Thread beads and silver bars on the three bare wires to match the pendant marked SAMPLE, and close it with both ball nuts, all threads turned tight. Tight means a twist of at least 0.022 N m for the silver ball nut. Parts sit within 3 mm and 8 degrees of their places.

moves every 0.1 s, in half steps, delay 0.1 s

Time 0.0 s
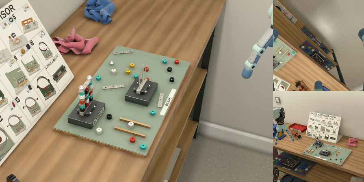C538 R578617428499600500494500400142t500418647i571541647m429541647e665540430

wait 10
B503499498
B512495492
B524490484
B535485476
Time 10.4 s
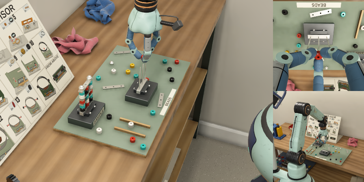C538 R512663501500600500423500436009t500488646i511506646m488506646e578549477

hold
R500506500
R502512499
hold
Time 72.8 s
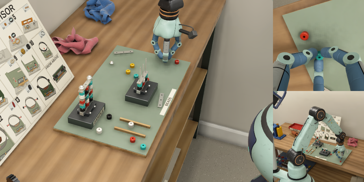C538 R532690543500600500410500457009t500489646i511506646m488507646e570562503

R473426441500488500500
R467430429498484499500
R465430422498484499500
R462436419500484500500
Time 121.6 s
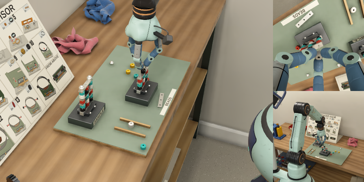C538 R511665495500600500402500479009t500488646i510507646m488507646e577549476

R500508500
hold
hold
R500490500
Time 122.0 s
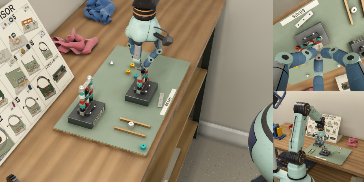C538 R511666495500600500402500479009t500488646i510507646m488506646e577549476

R500478500
R500482500
R500492500
hold
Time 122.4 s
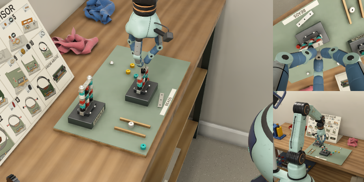C538 R511663495500600500402500479009t500488646i510507646m488507646e578548475

hold
R500510500
R501518498
R501514498
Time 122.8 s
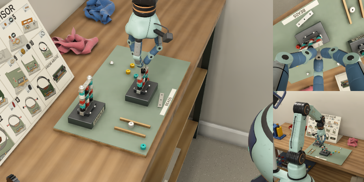C538 R511665495500600500402500479009t500488646i510507646m488507646e577549475

R500506500
R500506500
R500508500
R500506500
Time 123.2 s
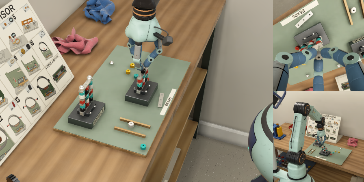C538 R511666495500600500402500479009t500488646i510507646m488506646e577549476

hold
hold
R500492500
R500480500i491495495m512495494
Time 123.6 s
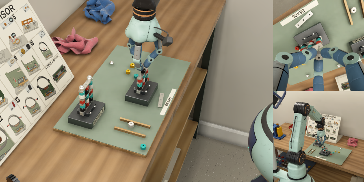C538 R511665495500600500402500479009t500488646i510507646m488507646e577549475

R500484500
R500494500
hold
hold
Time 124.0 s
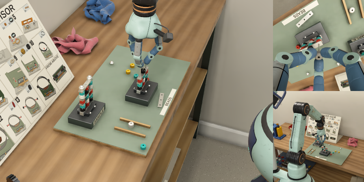C538 R511663495500600500402500479009t500488646i511506646m489507646e578549475

R499506502
R499512504
R499510502i490496495m511493493
R500506500
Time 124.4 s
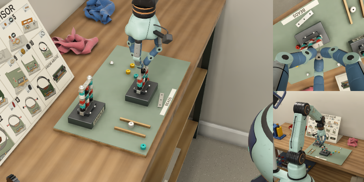C538 R511665495500600500402500479009t500488646i511506646m489507646e577549476

hold
R500502500
R500506500
R500508500
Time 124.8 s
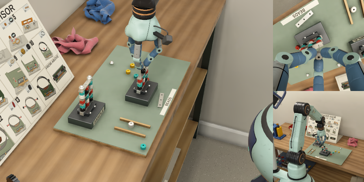C538 R511665495500600500402500479009t500488646i511507646m489507646e577549476

R500506500
hold
R500500500
hold
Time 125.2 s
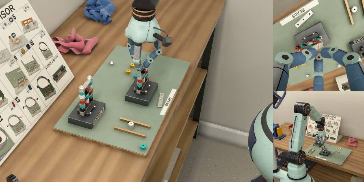C538 R511666495500600500402500479009t500488646i511507646m489507646e576550476

R500502500
R500516500
R500528500
R500534500
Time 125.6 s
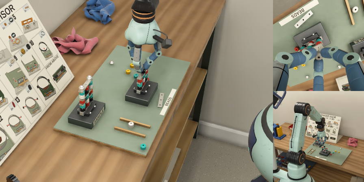C538 R511670495500600500402500479009t500488646i511507646m488507646e574551476

R500532500
R500518500
R502506501
hold
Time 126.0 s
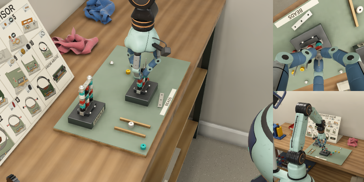C538 R511674495500600500402500479009t500488646i511507646m488507646e572552477

R500500500
Rt500505498i493497497m509495496
Rt500502499i497499499m503498499
Rt500499500i501501500m499501500
Rt500497500i503502500m497501500
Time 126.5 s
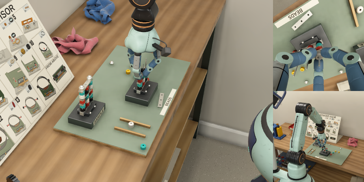C538 R511674495500600500402500479010t500488646i511507646m488507646e572552477

Rt500495500i504502500m496502500
Rt500492500i506503500m494503500
Rt500494500m496503500
hold
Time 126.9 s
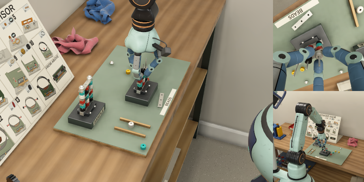C538 R511674495500600500402500479022t500481646i516510646m483510646e572552477

hold
hold
R500496500
R500484500
R500468500
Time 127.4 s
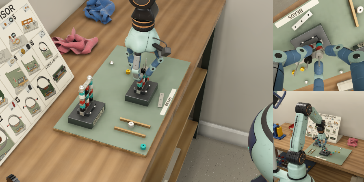C538 R511674495500600500402500479026t500479646i518511646m482511646e572552477

R500454500
R499452496500498500500
R494478469500488500500
R488510443501474498500
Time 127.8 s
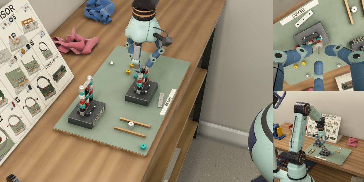C538 R511665495499600500402500479026t500479646i518511646m482511646e577549475

R488534428501448498500
R488544428498428499500
R490550431498418499500
R489554433498416499500
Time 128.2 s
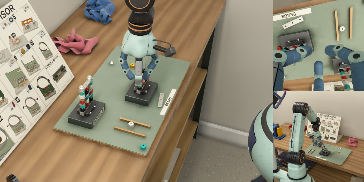C538 R508671481500600500416501445026t500479646i518511646m482511646e573551472

R490558444498420501500
R492558454498424501500
R497548474498448501500
R499536487500472500500
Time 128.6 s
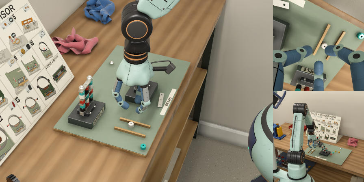C538 R506685467500600500468500405026t500479646i518511646m482511646e562557468

R499518496500490500500
R501506498
hold
hold
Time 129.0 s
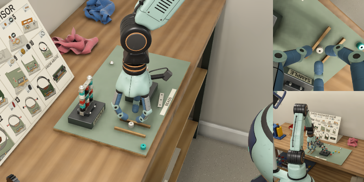C538 R506688466500600500475500403026t500479646i518511646m482511646e560558467

R497514505
R494530509
R494530507
R497520503
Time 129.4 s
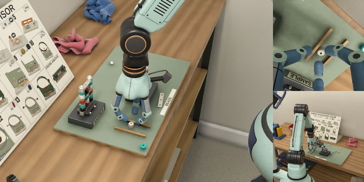C538 R505692467500600500475500403026t500479646i518511646m482511646e557561468

hold
R500502500
R493500504
R484500506
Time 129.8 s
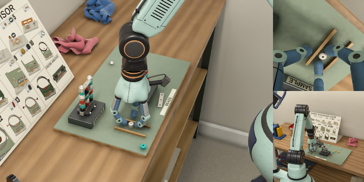C538 R505694467500600500475500403026t500479646i518511646m482511646e556562468

R481500507
R482502505
R482500505
R481500507
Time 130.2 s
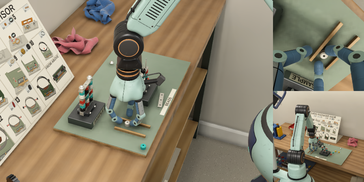C538 R501694469500600500475500403026t500479646i518511646m482511646e554563469

R481500507
R482500505
R482500505
R481500507
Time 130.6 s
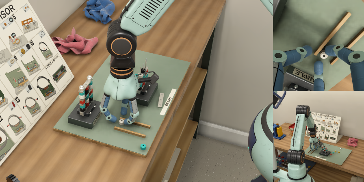C538 R497694470500600500475500403026t500479646i518511646m482511646e553565469

R481500507
R481500507
hold
R498502499
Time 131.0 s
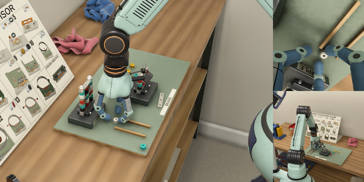C538 R493694472500600500475500403026t500479646i518511646m482511646e550567470

R501506490
R502508484
R501506488
hold
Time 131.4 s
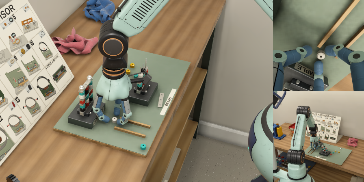C538 R493695470500600500475500403026t500479646i518511646m482511646e550567469

hold
Rt500504501i496498501m504499501
Ri496498500
Rt500504500i496498500m504499500
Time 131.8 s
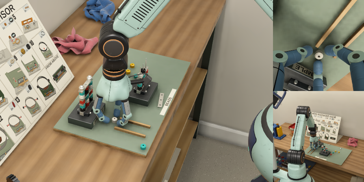C538 R493695470500600500475500403024t500481647i518510647m482509647e550567469

Rt500506500i495497500m506498500
Rt500506500i495497500
Rt500505500i495497500m506498500
Rt500506500i495497500m507497499
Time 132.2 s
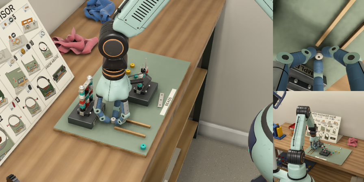C538 R492695470500600500475500403013t500487647i512507647m484508648e550567469

Rt500501499i498499499m503499498
Rt500504497i494497496m508496496
Rt500507496i490494494m512494494
R502502501t500509496i488493493m514493493
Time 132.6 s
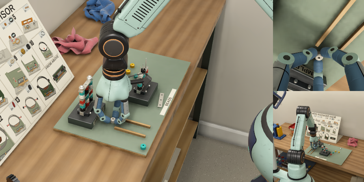C538 R493695469500600500475500403010t500490646i510506646m485508647e550567469

R502494501i489494494
R502480501
R503452505i489495494
R507430512500502500500t500507496
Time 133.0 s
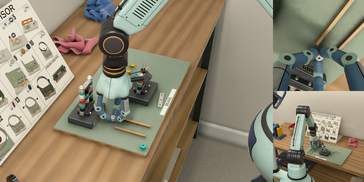C538 R493690470500600500475500403008t500491646i510505646m486508647e553564469

R517418528500504500500i489496494
R525414544500508500500
R532420558500508500500
R540430567501508498500
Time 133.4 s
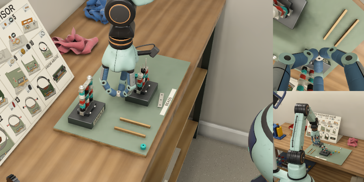C538 R497673477499600500471500404008t500491646i510505646m486508647e563557471

R544444574501508498500
R546454581501508498500
R548468583501508498500
R547480579500508500500t500506497i489497494m513492493
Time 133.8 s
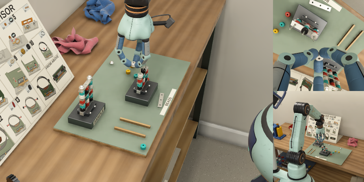C538 R509661496500600500465500406008t500491646i510505646m486508647e577549476

R536500559
R523514539502502499500
R511514520
R503506505
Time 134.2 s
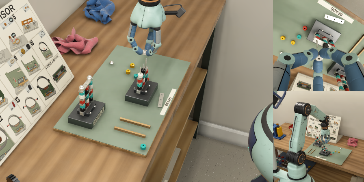C538 R514662506500600500463500407008t500491646i509505646m485507647e579548478

R500502500
hold
Ri489498495m514493493
hold
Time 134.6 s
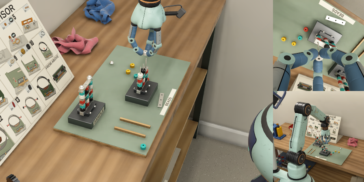C538 R515662506500600500463500407008t500491646i509505646m485507647e579549478

R500502500
R503510503
R507516504
R505512503
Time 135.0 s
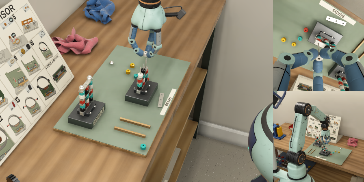C538 R515664507500600500463500407008t500491646i509506646m485507647e579549479

R501506502
hold
R500502500
R500506500m515494493
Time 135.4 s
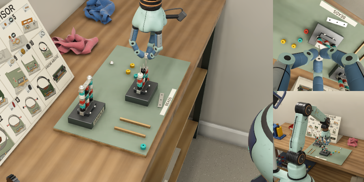C538 R516665507500600500462500407008t500491646i509506646m485507647e578549479

R500508500
R500506500
hold
hold
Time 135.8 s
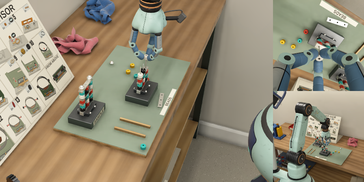C538 R515666507500600500463500407008t500491646i509506646m485508647e578549479

R500500500t499505498m515493492
R500502500
R500514500
R500528500
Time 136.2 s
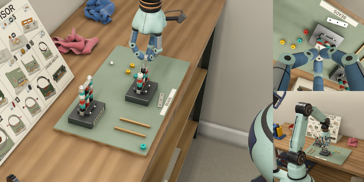C538 R515667507500600500463500407008t500491646i509506646m485508647e577550479

R500534500
R500532500
R500520500
hold
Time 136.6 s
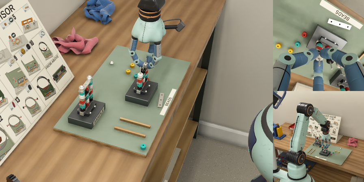C538 R515674507500600500463500407008t500491646i509506646m485508647e574552481

hold
R500500500t499504498i492498496m512495494
Rt500501499i497499499m504498498
Rt500499500i501501500m499500500
Rt500497500i503502500m497502500
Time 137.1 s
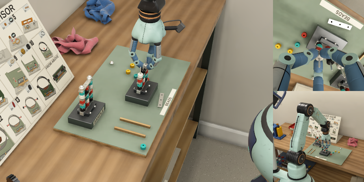C538 R515674507500600500462500407010t500490646i510506646m485508647e573552481

Rt500495500i504503500m496502500
Rt500489500i508505500m494504499
Rt500491500i507503500m497502499
Rm500501499
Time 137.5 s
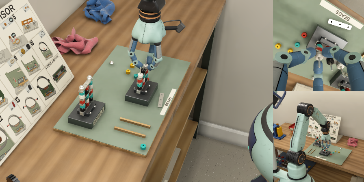C538 R515674507500600500462500407020t500484646i514509646m481510647e573552481

Rm502500500
hold
R500496500
R500484500
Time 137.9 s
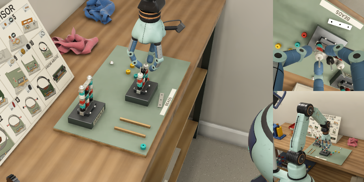C538 R515674507500600500462500407027t500479646i519511646m481511647e573552481

R500470500
R500456500
R501452504
R505478526498498499500
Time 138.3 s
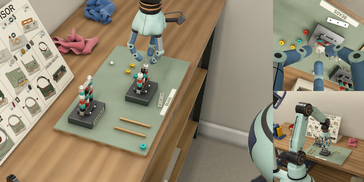C538 R516665507500600501462500407027t500479646i519511646m481511647e578549479

R510514548496498501500
R510548548494496500500
R508570538494494500500
R504576522496494501500
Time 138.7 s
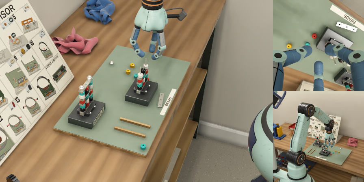C538 R517671516500600497465497406027t500479646i519511646m481511647e575551484

R503570511495494503500
R503554505
R501538502498498501500
R500520500
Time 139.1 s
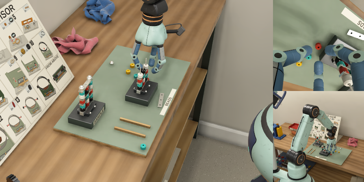C538 R518686518499600493468493405027t500479646i519511646m481511647e567559491

hold
hold
hold
R500516500
R499530502
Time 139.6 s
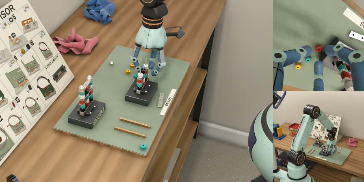C538 R518687518499600493469493405027t500479646i519511646m481511647e566559491

R499530502
R500520500
hold
R502502499
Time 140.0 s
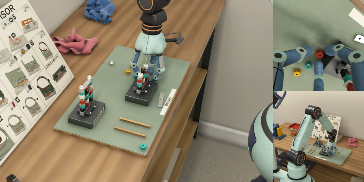C538 R518693519499600493469493405027t500479646i519511646m481511647e563562493

R506502500
R512500501
R516500500
R518500501
